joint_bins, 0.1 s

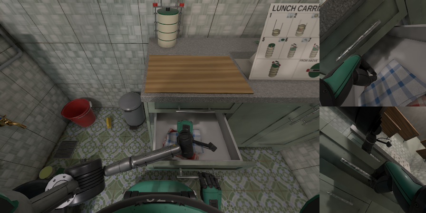R joints -22 37 -55 83 -118 -82 145, 215 -197 644, 84 0 -54, 54 0 84, 0, tips 15 45 122, 21 51 125, 4 46 123, -12 48 123, -28 58 110. L joints 31 4 -75 86 -21 -67 72, 416 -145 696, 20 -7 -98, -96 20 -21, 0, tips 14 -40 124, 17 -51 126, 6 -44 69, -10 -41 61, -22 -40 56. Torso joints 244. Base. Head 0 45. Camera 134 0 1289, 61 0 -79, 0 -100 0

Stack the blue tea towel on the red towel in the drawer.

128 128 128 129 128 128 128 0 128 128 128 128 128 128 128 128 128 128 128 128 128 128 128 130 132 126 132 132 130 125 0 127 129 128 128 127 129 128 128 129 128 128 128 128 128 128 128 128 128 128 128 128
